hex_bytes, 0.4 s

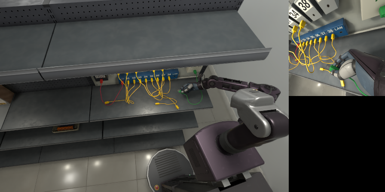R 248 828 515, -82 38 -43, -12 63 77, 8, tips 13 30 104, 18 50 105, 3 50 106, -11 44 102, -23 46 92. Base. Camera 2001, -1 87 50, 100 1 0

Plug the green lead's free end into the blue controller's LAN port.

84B86D7EA7E9ABFA8CFFF800800800800800800800800800800800800800800800800800800
